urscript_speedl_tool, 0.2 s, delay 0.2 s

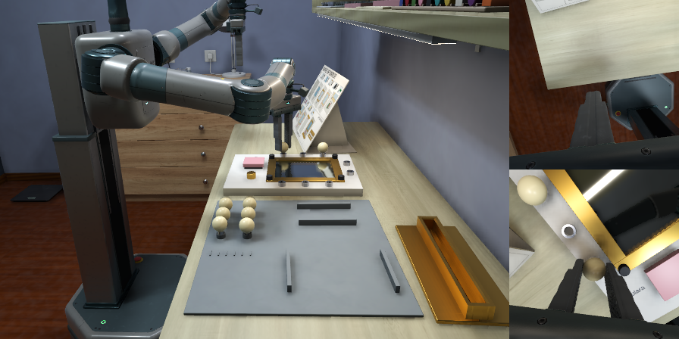R 85 449 1392, 0 100 0, -76 0 -65, 34. L -66 210 1752, 0 100 0, -5 0 -100, 0. Base. Camera 512, -1 36 93, 100 3 0

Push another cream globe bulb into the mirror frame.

speedl(in_tool([0.000, 0.000, 0.005, 0.00, 0.00, 0.00]), a=5) # right
rq_move(205) # right
speedl(in_tool([0.000, 0.000, 0.000, 0.00, 0.00, 0.00]), a=5) # left
rq_move(255) # left
set_base([0.000, 0.000, 0.00])
